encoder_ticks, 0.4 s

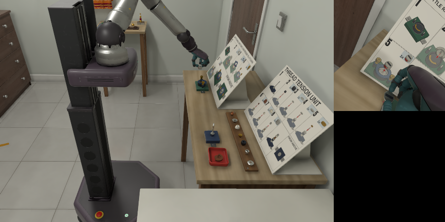R joints -74 66 -35 87 3 10 60, 496 407 902, 0 3 -100, 100 3 0, 9, tips 18 30 107, 18 63 108, 7 45 64, -10 43 57, -22 42 52. Torso joints 806. Base. Camera 306 -1030 1563, -1 82 -57, 100 1 1
1211,2801,1647,3034,2085,2167,2726,9,18,30,107,18,63,108,7,45,64,-10,43,57,-22,42,52,806,0,0,2048

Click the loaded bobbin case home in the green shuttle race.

1307,2756,1691,3181,2065,2009,2678,0,17,32,105,19,58,106,7,44,63,-10,43,57,-21,41,52,806,0,0,2048
